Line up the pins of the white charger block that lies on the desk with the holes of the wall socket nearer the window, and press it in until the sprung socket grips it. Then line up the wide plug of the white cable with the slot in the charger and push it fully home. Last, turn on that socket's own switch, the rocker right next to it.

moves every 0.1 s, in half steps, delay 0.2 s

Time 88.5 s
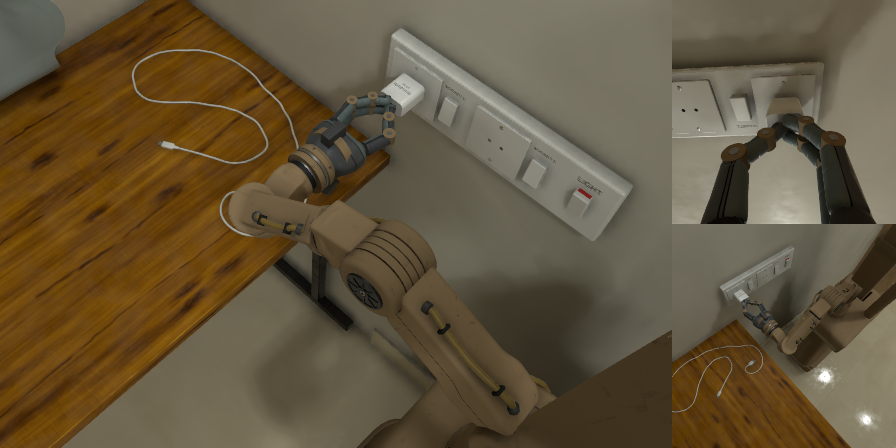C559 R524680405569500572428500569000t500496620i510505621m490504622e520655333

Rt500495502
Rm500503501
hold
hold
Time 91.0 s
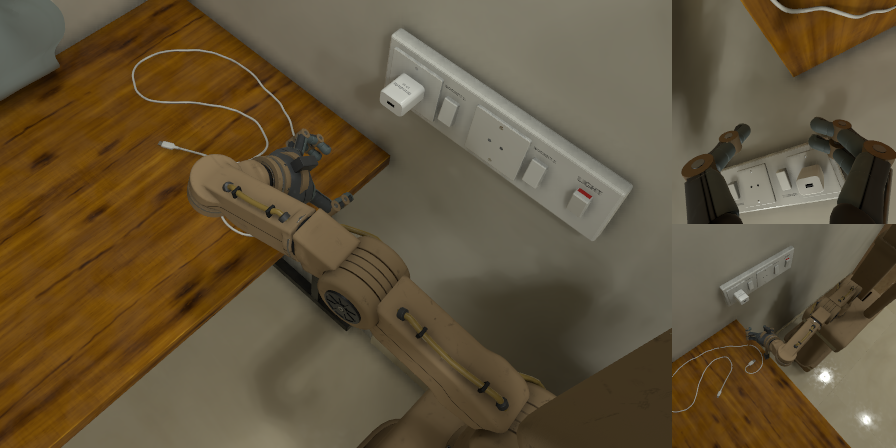C559 R506705395557565550462467587051t500462617i510528610m490527609e515664334

R466532501495524553500t500507497i500496500m500496500
R466530501496524551500t500505499
R463526501498526550500t500505500
R462522503498528550500t500505500
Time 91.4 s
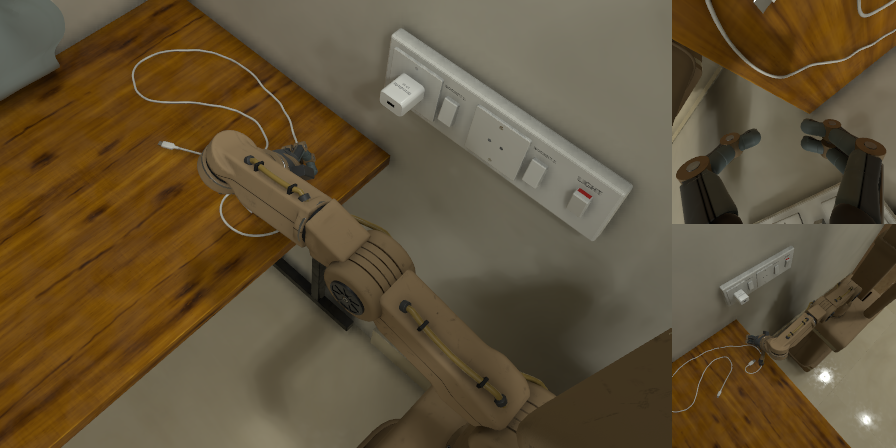C559 R498714394535585538494461592034t500473608i510521609m490521609e518664337

R462520506498530550500t500506499i500498499m500499499
R463518507498530550500t500501500i500499500m500499500
R463514507496530548500t500501499i500498499m500498499
R465510508498530547500t500500501i500501500m500500501
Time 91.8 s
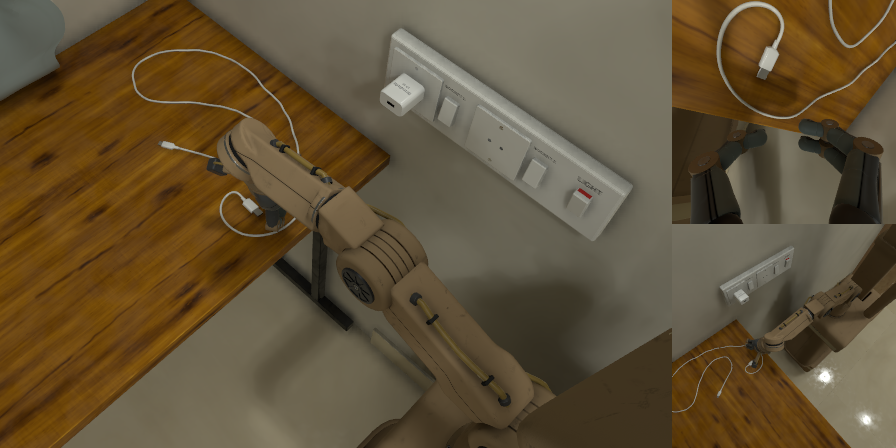C559 R489719395509594532528467590026t500479608i510519609m490519609e521661338

R469508510497528544500t500501500
R476506508497522535500
R482502508498516526500
R492500506499510513500
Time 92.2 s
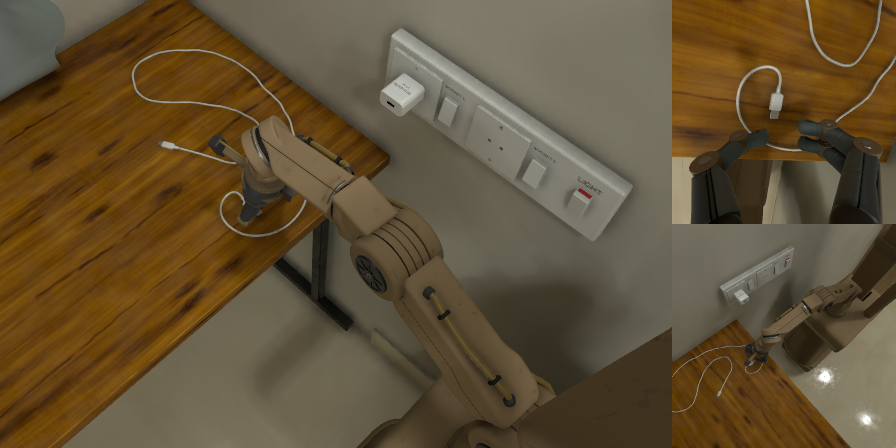C559 R481721396484594530556483581026t500479608i510519609m490519609e524658339

R499500501
hold
hold
hold
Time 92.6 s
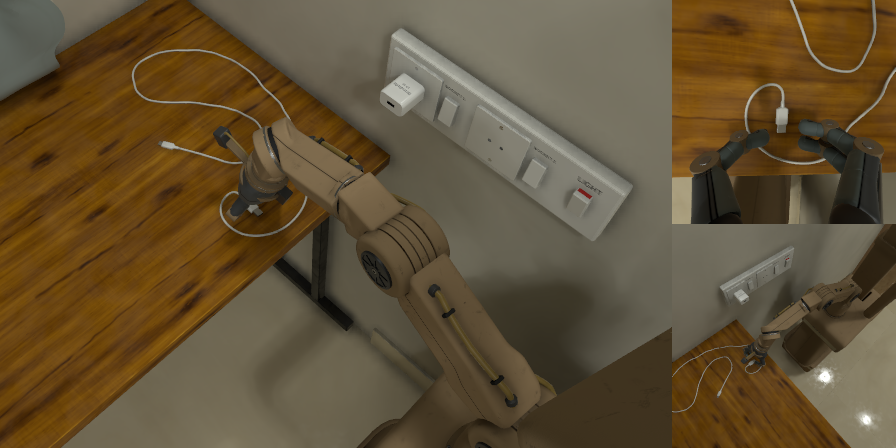C559 R479721397478593531562489578026t500479608i510520609m490519610e524658339

hold
R496518507500496500500
R489538515500492500500
R489544515500494500500
R492538512
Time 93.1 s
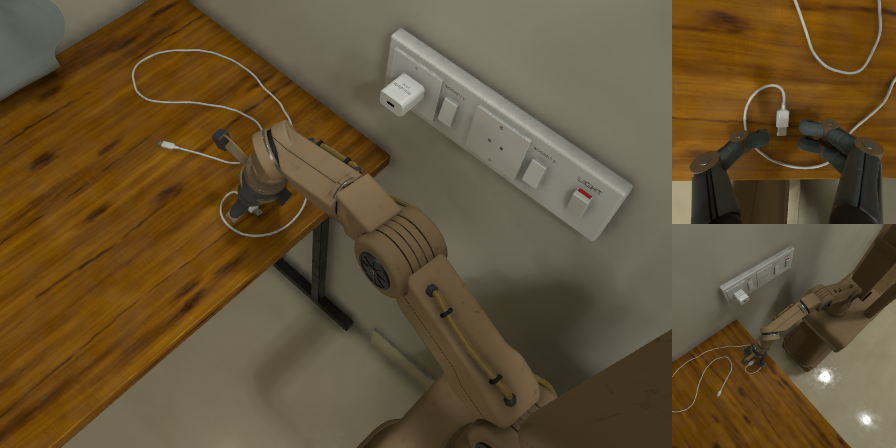C559 R478725398478593530560488580026t500479608i510520609m490519610e523662341

R495528509500498500500
R497520506
R500510503
Rt500500501
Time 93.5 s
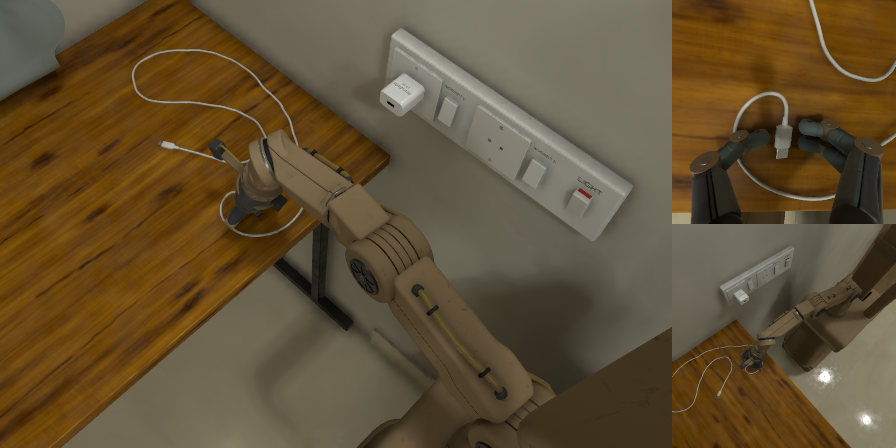C559 R476732400477593530558488580025t500480607i510520609m490519609e522669342

Rm500501500
hold
Rt500502501i500498500m500497500
Rt500504501i500496501m500495501
hold
Ri500495500m500495500
Rt500502500i500495499m500495500
